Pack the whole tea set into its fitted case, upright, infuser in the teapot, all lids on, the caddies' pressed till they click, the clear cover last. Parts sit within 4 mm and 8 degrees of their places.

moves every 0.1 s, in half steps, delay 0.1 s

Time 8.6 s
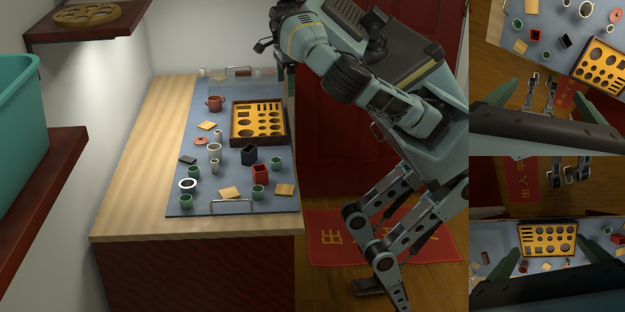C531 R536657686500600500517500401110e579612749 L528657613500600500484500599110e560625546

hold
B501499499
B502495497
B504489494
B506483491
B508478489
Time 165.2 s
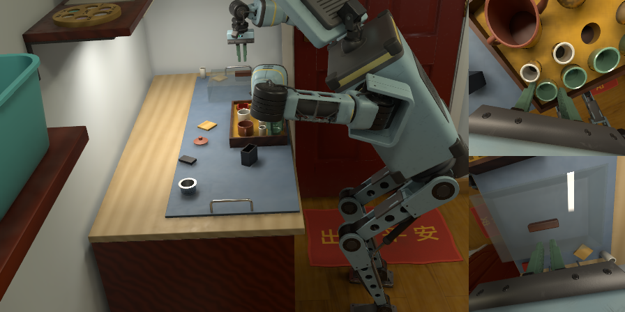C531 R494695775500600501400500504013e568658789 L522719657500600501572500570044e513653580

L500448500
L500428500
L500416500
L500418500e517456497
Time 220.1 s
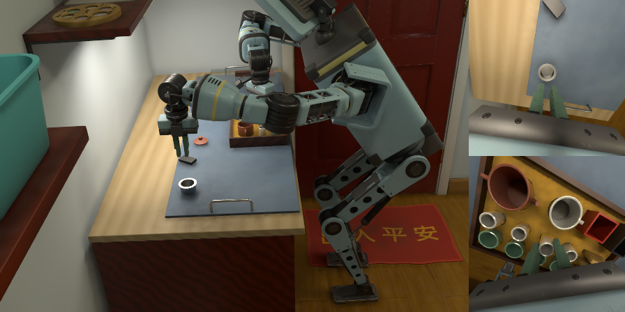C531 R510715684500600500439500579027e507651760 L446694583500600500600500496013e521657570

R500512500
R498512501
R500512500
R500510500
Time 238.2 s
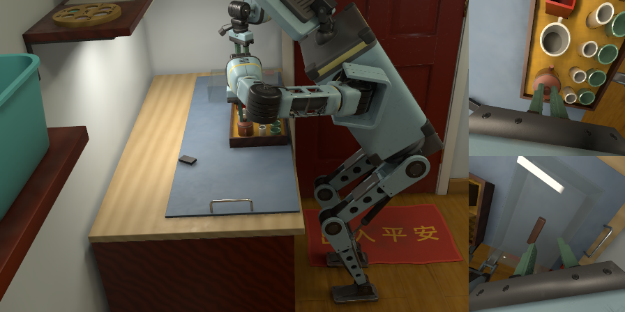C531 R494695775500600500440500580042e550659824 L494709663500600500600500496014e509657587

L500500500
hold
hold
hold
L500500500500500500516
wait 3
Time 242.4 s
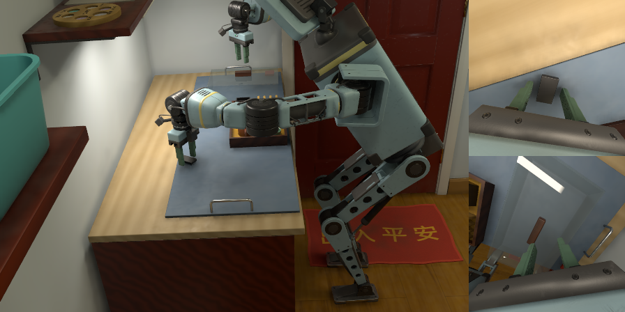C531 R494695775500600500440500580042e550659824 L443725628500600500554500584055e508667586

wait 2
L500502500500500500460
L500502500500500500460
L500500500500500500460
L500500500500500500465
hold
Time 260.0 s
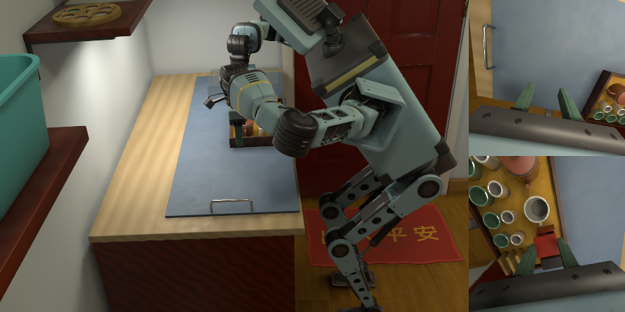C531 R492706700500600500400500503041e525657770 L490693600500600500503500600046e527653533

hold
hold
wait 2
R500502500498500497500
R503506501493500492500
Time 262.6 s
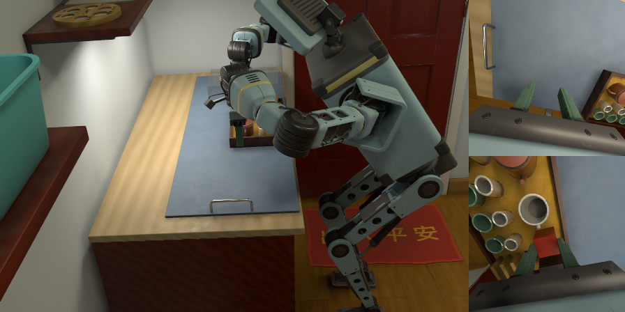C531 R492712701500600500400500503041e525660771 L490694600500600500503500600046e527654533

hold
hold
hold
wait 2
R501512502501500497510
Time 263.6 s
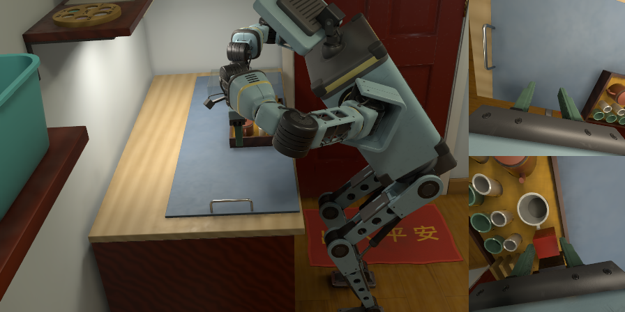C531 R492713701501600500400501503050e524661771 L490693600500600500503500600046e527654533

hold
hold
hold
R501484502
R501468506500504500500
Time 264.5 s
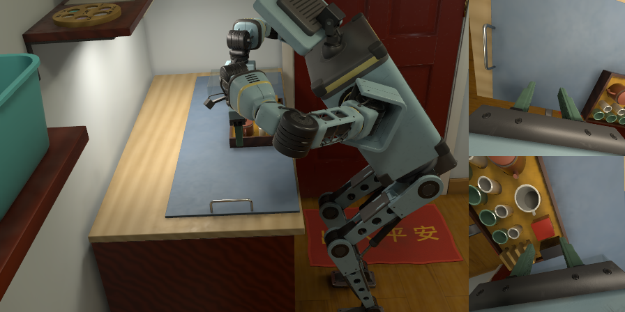C531 R493702709500600500402500521050e528657774 L490693600500600500503500600046e527653533

R503484595500568500500e564498553
R501488596500568500500
R502492598500568500500
R502492598500568500500
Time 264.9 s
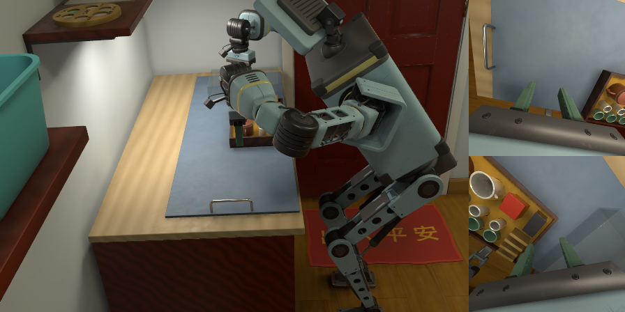C531 R493699729500600500424501566050e541657785 L490693600500600500503500600046e527653533

R502492598502568499500
R502492598502566499500
R503492595503566501500
R501494591501564502500e545504518
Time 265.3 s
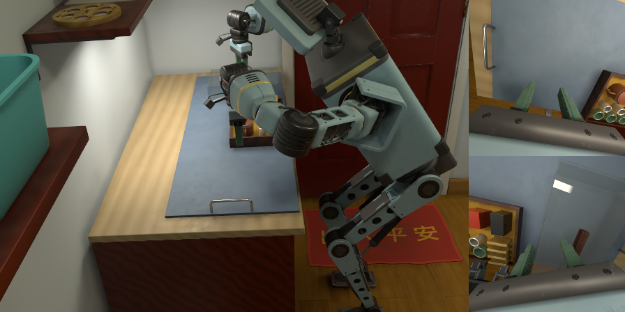C531 R494697748501600500460501592050e553660792 L490693600500600500503500600046e527653533

R503500579500554500500
R502508561500542500500
R501514538502528499500
R499514519502514499500
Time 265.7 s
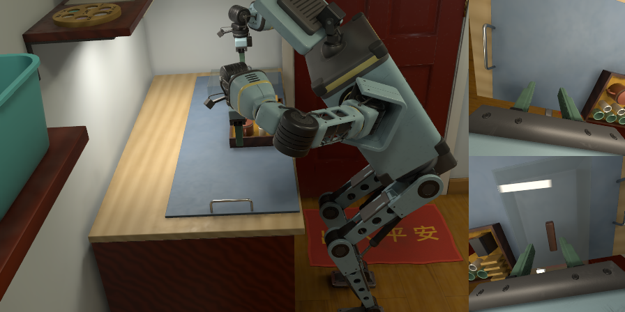C531 R494698766500600500503500600050e562662796 L490693600500600500503500600046e527653533

R499508507
hold
hold
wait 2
R500512500500500500490
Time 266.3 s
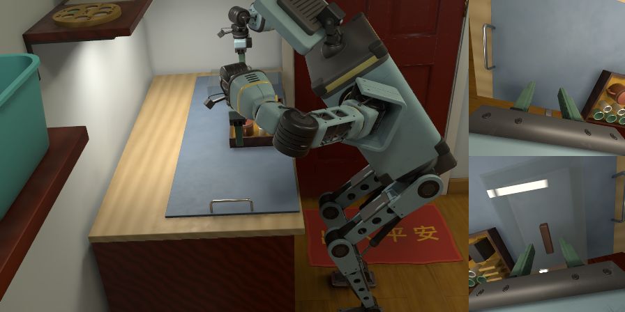C531 R494699767501600500507500600050e563663796 L490693600500600500503500600046e527653533

R500526500
R501534502
R500534500
R500526500
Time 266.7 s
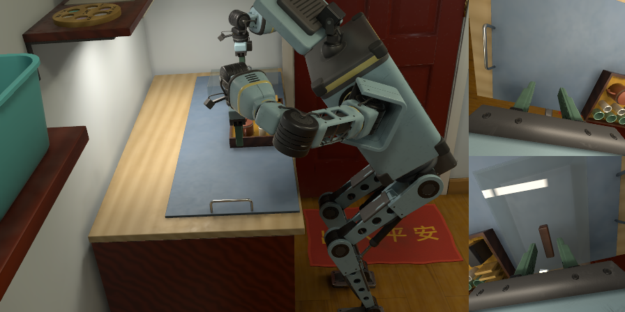C531 R494703767501600500507499600040e563664797 L490693600500600500503500600046e527653533

R500518500
hold
hold
R500500500
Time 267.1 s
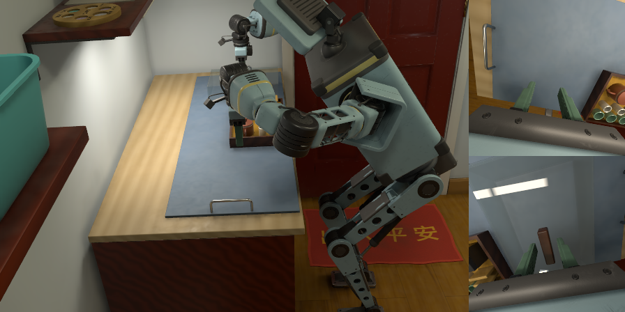C531 R495708767501600501507499600040e564666797 L490693600500600500503500600046e527653533

hold
hold
R500500500500500500460
hold
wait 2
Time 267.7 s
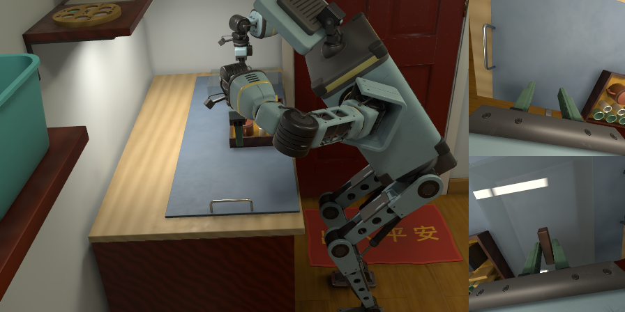C531 R495708767501600501507499600018e564666797 L490693600500600500503500600046e527653533

hold
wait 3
R500488500
R500470500
R502442495498498501500
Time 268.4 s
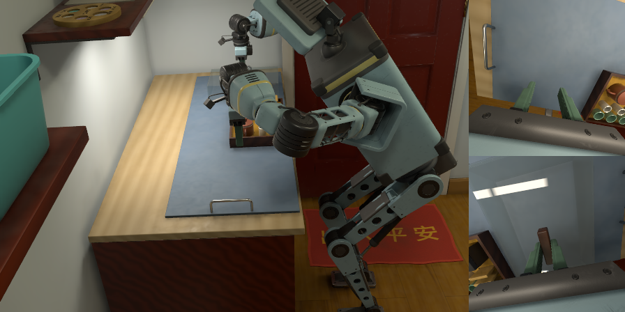C531 R495706768501600500507500600018e564666797 L490693600500600500503500600046e527653533

R503420485499492503500
R507410455501474502500
R511412425501458502500e464460481
R514436398500442500500e459458477
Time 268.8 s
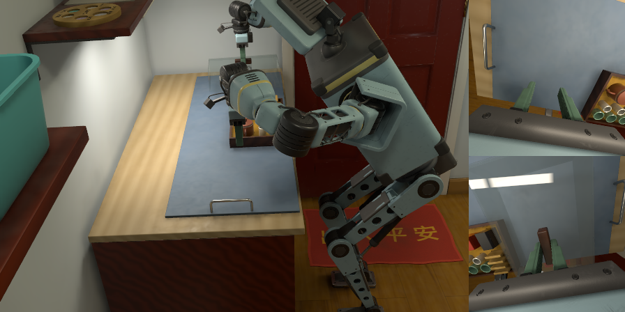C531 R495690761500600500493500600018e561662795 L490693600500600500503500600046e527653533

R517462383500434500500e452464472
R518478373500430500500e445468467
R518482373500428500500e441466460
R518484373500428500500
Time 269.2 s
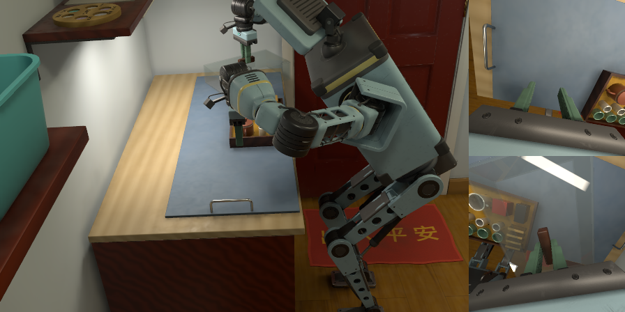C531 R499682736500600500446500584018e550653789 L490693600500600500503500600046e527653533

R518484373500428500500
R517482371500428500500
R517486371500430500500e429466423
R515500377498432501500e435474422
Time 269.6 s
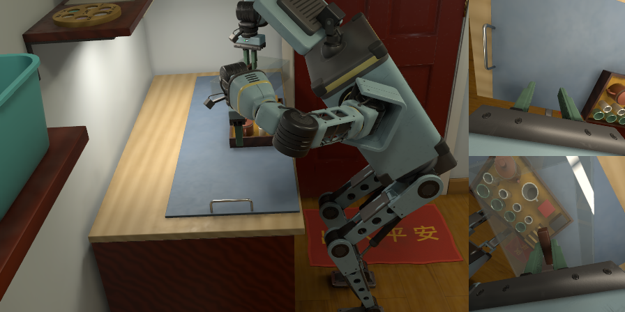C531 R502679712500600500413500550018e535647777 L490693600500600500503500600046e527653533

R515518388498438501500e440492426
R510542421500456500500e455508449
R505554456500476500500
R500544484498490501500
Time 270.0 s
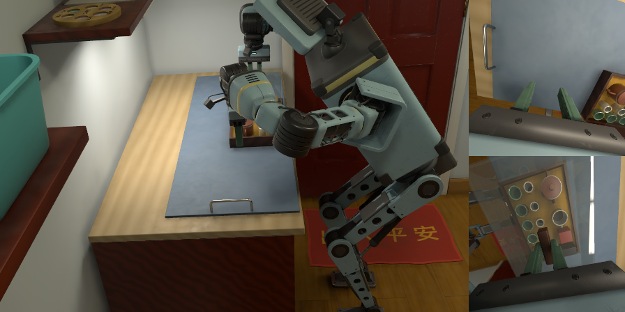C531 R506685687499600500400499506018e523644762 L490694599500600500503500600046e527653533

R500526496
R500510500
hold
hold
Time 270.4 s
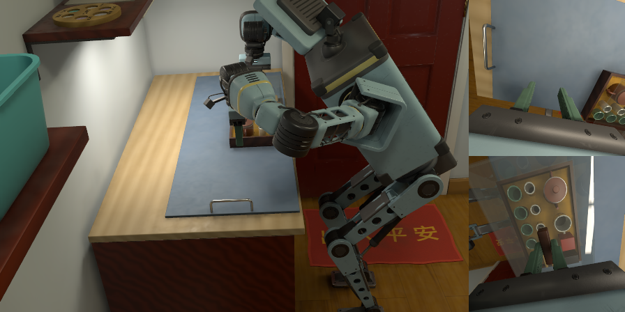C531 R506690686499600499400499503018e521648761 L490693600500600500503500600046e527653533

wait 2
R500500500
R500504500499500498500
R500508500
R500510500501500497500
R500510500501500497500
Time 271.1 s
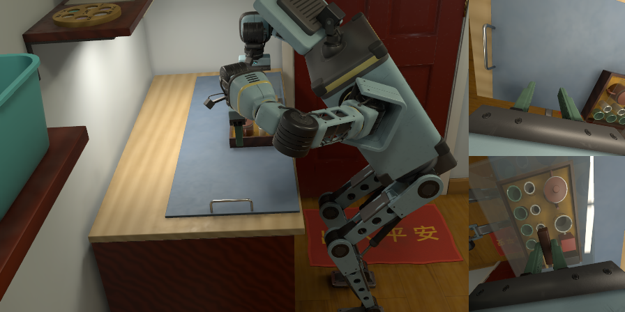C531 R506691686500600499400500503018e521648761 L490693600500600500503500600046e527653533

R499508498498500497500
R500508500
R500508500499500498500
R500508500499500498500
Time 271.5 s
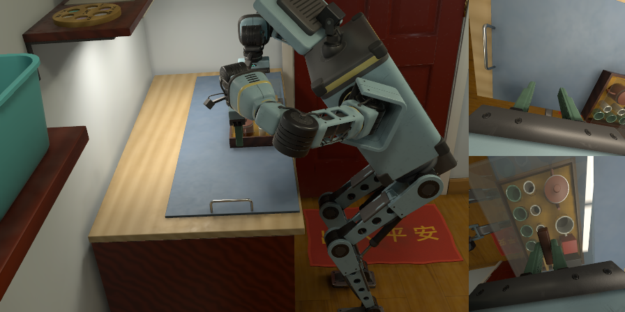C531 R505694686502600498400502503018e520650762 L490693600500600500503500600046e527653533

R500508500
R500508500
R498506501
R497500504
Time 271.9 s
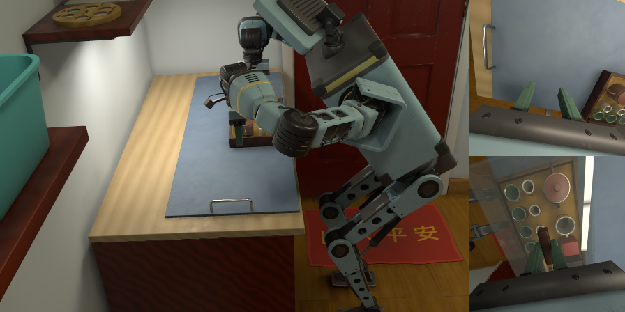C531 R505696686503600498400503503018e520652762 L490693600500600500503500600046e527653533

R496498505
R496496505
R498500501501500502500
R500502500
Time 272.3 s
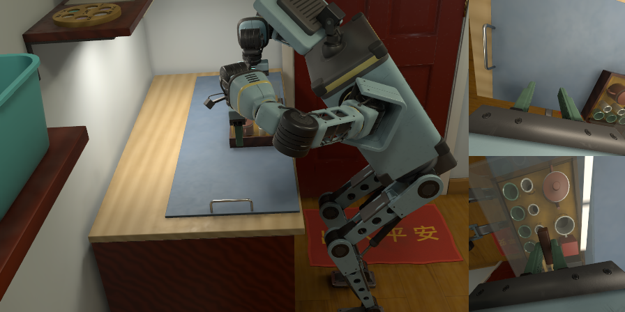C531 R505697687503600498400503503018e520652762 L490693600500600500503500600046e527653533

R502504499503502505500
R502506499
R502504499504500503500
R501504497
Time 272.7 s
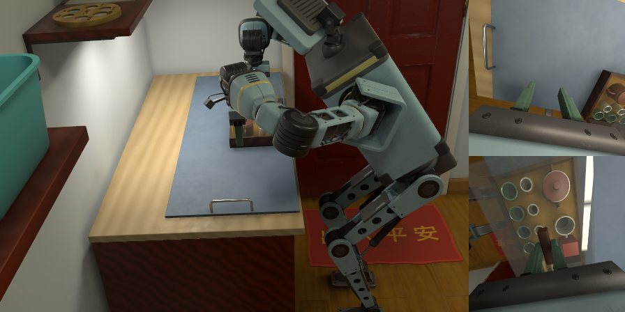C531 R505698687501600499400501503018e520652762 L490693600500600500503500600046e527653533

R501506497
R502508499
R502508499
R502506499
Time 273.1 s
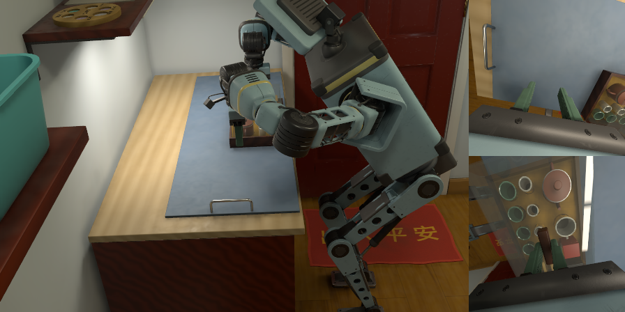C531 R505700686500600500400500503018e520653762 L490693600500600500503500600046e527653533

hold
hold
R502502499500500500525
hold
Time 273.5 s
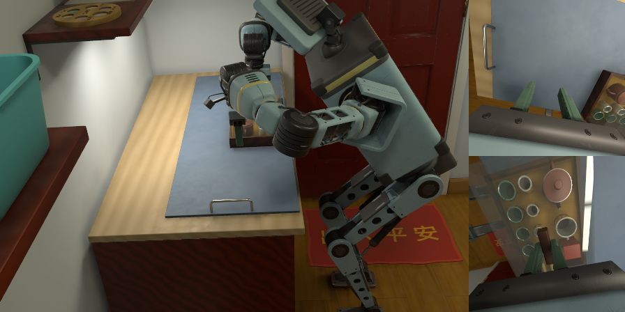C531 R505701686500600500400500503018e519653762 L490693600500600500503500600046e527653533

hold
hold
hold
hold
R500482500
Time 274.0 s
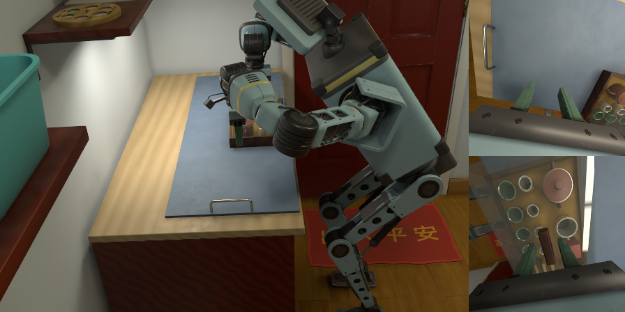C531 R506701686500600500400500503043e519653761 L490693600500600500503500600046e527653533

R499462503
R500442509e514466504
R502430520
R502436545
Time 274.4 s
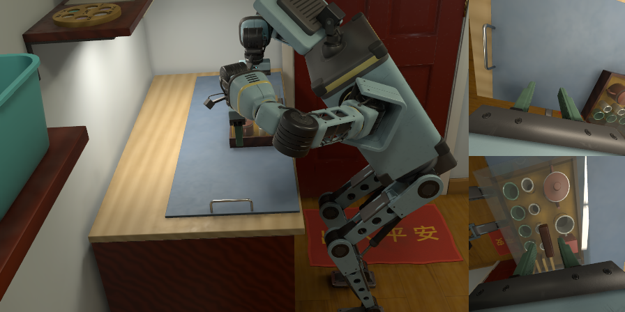C531 R506694687500600500400500503043e521650762 L490693600500600500503500600046e527653533

R503454567
R503474579
R503490574
R503498558500500500500
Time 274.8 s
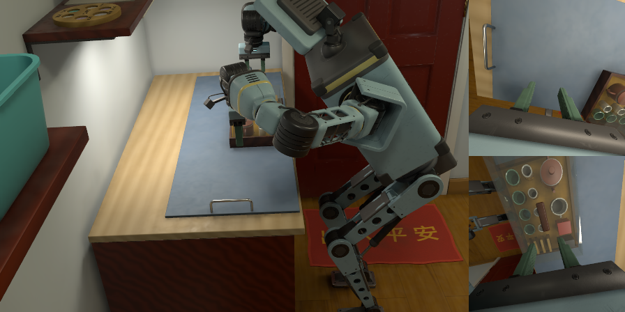C531 R506683700500600500400500503043e528648771 L490693600500600500503500600046e527653533

R503500537
R502500520
hold
hold
